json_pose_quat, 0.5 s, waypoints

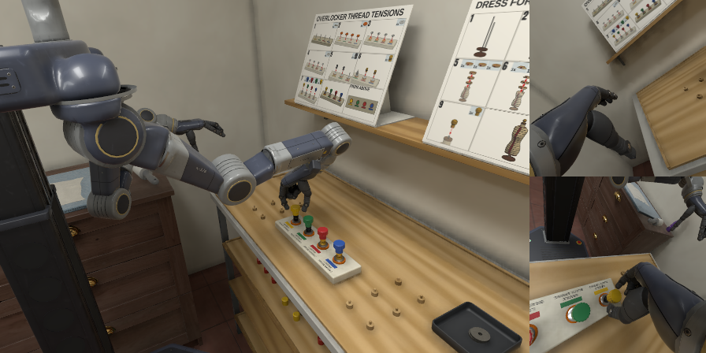R 522 -39 88, 0 0 -100, -67 74 0, 22, tips 15 21 124, 15 73 126, 6 44 74, -10 40 66, -21 39 59. L 399 352 201, 50 0 -87, -87 0 -50, 96, tips 15 12 123, 21 -106 124, 4 -106 125, -13 -107 122, -28 -104 102. Base. Camera 93 -819 589, 36 84 -41, 90 -43 -8
{"right": {"position": [0.522, -0.039, 0.088], "rotation": [0.001, 0.358, -0.934, 0.001], "gripper": 0.022, "thumb": [0.015, 0.021, 0.124], "index": [0.015, 0.073, 0.126], "middle": [0.006, 0.044, 0.074], "ring": [-0.010, 0.040, 0.066], "little": [-0.021, 0.039, 0.059]}, "left": {"position": [0.399, 0.352, 0.201], "rotation": [0.181, -0.682, 0.684, -0.184], "gripper": 0.096, "thumb": [0.015, 0.012, 0.123], "index": [0.021, -0.106, 0.124], "middle": [0.004, -0.106, 0.125], "ring": [-0.013, -0.107, 0.122], "little": [-0.028, -0.104, 0.102]}, "base": [0.000, 0.000, 0.000]}

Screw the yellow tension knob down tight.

{"right": {"position": [0.522, -0.038, 0.087], "rotation": [0.002, 0.345, -0.939, 0.001], "gripper": 0.014, "thumb": [0.015, 0.026, 0.124], "index": [0.015, 0.065, 0.125], "little": [-0.021, 0.039, 0.060]}, "left": {"position": [0.399, 0.351, 0.201]}}
